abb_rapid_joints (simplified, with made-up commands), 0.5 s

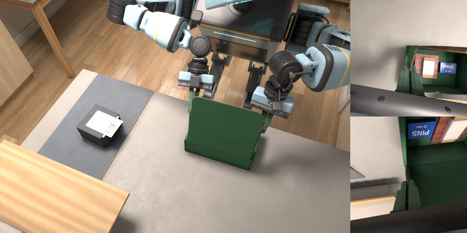R joints 153 25 -103 119 -115 73 89, 549 -40 165, 72 13 -68, -19 98 -2, 2. L joints 152 42 -96 105 95 -87 56, 553 192 186, 35 -2 -94, -11 -99 -2, 2. Torso joints 295. Base. Camera 1071 152 941, -51 -25 -83, -38 92 -5
T_ROB_R: MoveAbsJ [153.2,25.5,-102.9,118.5,-115.1,73.1,88.6], v10, fine, tool0;
T_ROB_R: g_MoveTo 2.4;
T_ROB_L: MoveAbsJ [152.0,42.4,-96.1,105.3,95.3,-86.7,56.2], v10, fine, tool0;
T_ROB_L: g_MoveTo 2.2;
Set_torso [295.2];
Set_base [0.0,0.0,0.0];

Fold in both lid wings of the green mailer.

T_ROB_R: MoveAbsJ [152.6,16.7,-107.6,124.0,-129.0,86.4,113.9], v80, fine, tool0;
T_ROB_R: g_MoveTo 0.0;
T_ROB_L: MoveAbsJ [150.4,44.6,-95.7,119.7,80.9,-85.5,80.6], v150, fine, tool0;
